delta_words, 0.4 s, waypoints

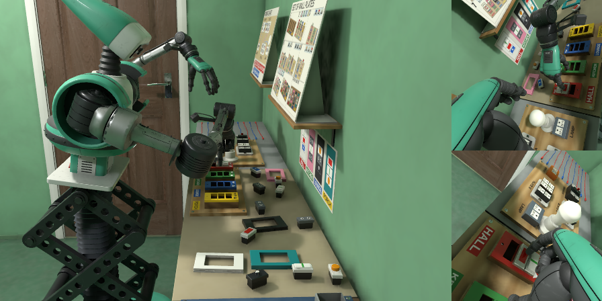R -20 471 1443, 0 100 -7, -3 7 100, 43, tips 15 9 124, 17 90 126, 6 43 74, -10 40 66, -21 39 60. L -101 245 1637, 2 100 0, -73 1 68, 96, tips 15 12 123, 21 -106 124, 4 -106 125, -13 -107 122, -28 -104 102. Base. Camera 546, 0 29 96, 100 0 0

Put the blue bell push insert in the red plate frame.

R right 43 up 18 away 8 tipaway 3 ccw 10 tipright 10 close 2t499499500i499496499m500500500r500500500l500500500 L left 1 up 1 near 1 tipaway 0 B500500500
